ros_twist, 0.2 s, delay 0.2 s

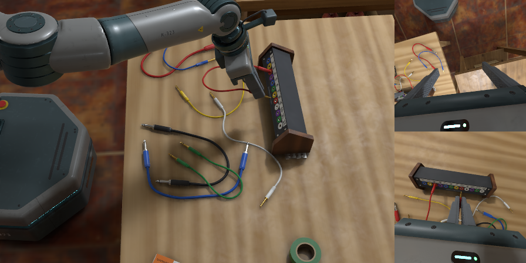R 878 -217 925, 38 4 -93, 10 -99 0, 7. L 684 219 1128, 0 0 -100, 0 100 0, 128. Camera 791 -904 1778, -4 55 -83, 100 5 -2

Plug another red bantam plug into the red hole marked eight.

right_twist: {linear: {x: 0.025, y: 0.001, z: -0.021}, angular: {x: -0.04, y: 0.00, z: 0.00}}
right_gripper: {position: 0.000}
left_twist: {linear: {x: 0.000, y: 0.000, z: 0.000}, angular: {x: 0.00, y: 0.00, z: 0.00}}
left_gripper: {position: 0.128}
